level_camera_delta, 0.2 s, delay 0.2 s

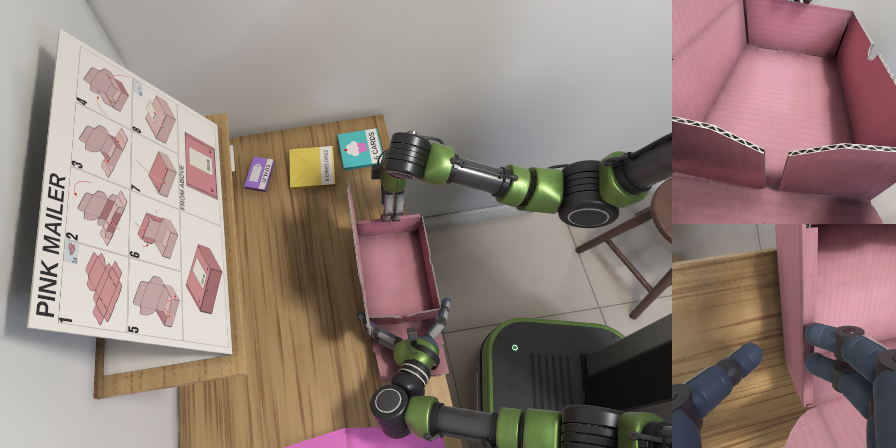R 63 1061 540, -8 96 -25, 13 -24 -96, 30, tips 0 -24 145, 12 23 146, -12 22 146. L 91 1102 317, -15 34 93, 99 -2 17, 126, tips 0 93 134, 12 -93 134, -12 -91 136. Base. Camera 1966, -5 90 43, 100 5 0

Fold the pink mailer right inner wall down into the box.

R500514501t500500499i500500500m500500500 L500500500500500500500t500499501i500502502m500500500 B500500500
